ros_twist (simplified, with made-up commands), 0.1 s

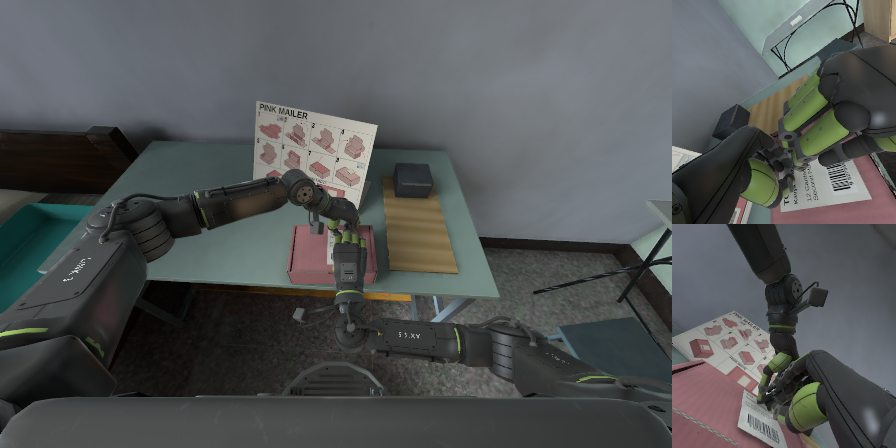R 431 -14 903, 82 -1 -58, 58 1 82, 18, tips 15 30 124, 21 63 126, 5 63 125, -12 64 122, -27 66 110. L 492 -20 870, 0 0 -100, -26 97 0, 8, tips 15 -36 122, 21 -58 123, 4 -60 124, -12 -65 122, -28 -67 109. Base. Head 0 53. Camera 95 1 1434, 61 0 -79, 0 -100 0

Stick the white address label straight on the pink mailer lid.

right_twist: {linear: {x: 0.019, y: 0.000, z: -0.060}, angular: {x: 0.00, y: 0.00, z: 0.00}}
right_gripper: {position: 0.018}
right_thumb: {thumb_x: 0.000, thumb_y: 0.000, thumb_z: 0.000}
right_index: {index_x: 0.000, index_y: 0.000, index_z: 0.000}
right_middle: {middle_x: 0.000, middle_y: 0.000, middle_z: 0.000}
right_ring: {ring_x: 0.000, ring_y: 0.000, ring_z: 0.000}
right_little: {little_x: 0.000, little_y: 0.000, little_z: 0.000}
left_twist: {linear: {x: 0.000, y: 0.000, z: 0.000}, angular: {x: 0.00, y: 0.00, z: 0.00}}
left_gripper: {position: 0.018}
left_thumb: {thumb_x: 0.000, thumb_y: 0.000, thumb_z: 0.000}
left_index: {index_x: 0.000, index_y: 0.000, index_z: 0.000}
left_middle: {middle_x: 0.000, middle_y: 0.000, middle_z: 0.000}
left_ring: {ring_x: 0.000, ring_y: 0.000, ring_z: 0.000}
left_little: {little_x: 0.000, little_y: 0.000, little_z: 0.000}
cmd_vel: {linear: {x: 0.000, y: 0.000}, angular: {z: 0.00}}
head: {pan: 0.00, tilt: 0.00}
